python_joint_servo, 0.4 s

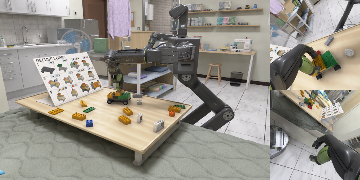R joints 79 122 -66 135 127 -66 -39, 234 -354 282, 0 0 -100, 64 77 0, 31, tips 15 24 125, 23 70 126, 6 70 125, -10 40 67, -22 39 60. L joints 95 63 -99 81 130 -82 -87, 453 323 202, 1 0 -100, 18 98 0, 36, tips 17 -20 125, 24 -72 126, 6 -72 125, -10 -40 66, -21 -39 59. Torso joints 304. Base. Camera 359 1440 529, 0 -96 -29, -100 0 0
right.servo_j([1.372, 2.126, -1.153, 2.349, 2.210, -1.151, -0.683])
right.gripper.move(0.031)
right.move_thumb(0.015, 0.024, 0.125)
right.move_index(0.023, 0.070, 0.126)
right.move_middle(0.006, 0.070, 0.125)
right.move_ring(-0.010, 0.040, 0.067)
right.move_little(-0.022, 0.039, 0.060)
left.servo_j([1.665, 1.102, -1.732, 1.415, 2.270, -1.430, -1.519])
left.gripper.move(0.036)
left.move_thumb(0.017, -0.020, 0.125)
left.move_index(0.024, -0.072, 0.126)
left.move_middle(0.006, -0.072, 0.125)
left.move_ring(-0.010, -0.040, 0.066)
left.move_little(-0.021, -0.039, 0.059)
torso.move(0.304)
base.move(0.000, 0.000, 0.000)

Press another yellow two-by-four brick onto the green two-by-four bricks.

right.servo_j([1.373, 2.125, -1.149, 2.349, 2.211, -1.154, -0.681])
right.move_thumb(0.015, 0.023, 0.125)
right.move_index(0.023, 0.069, 0.125)
right.move_middle(0.006, 0.069, 0.126)
right.move_little(-0.021, 0.039, 0.060)
left.servo_j([1.773, 1.221, -1.774, 1.436, 2.272, -1.449, -1.422])
left.gripper.move(0.071)
left.move_thumb(0.015, -0.001, 0.125)
left.move_index(0.024, -0.092, 0.125)
left.move_middle(0.006, -0.092, 0.125)
left.move_ring(-0.010, -0.040, 0.065)
torso.move(0.303)
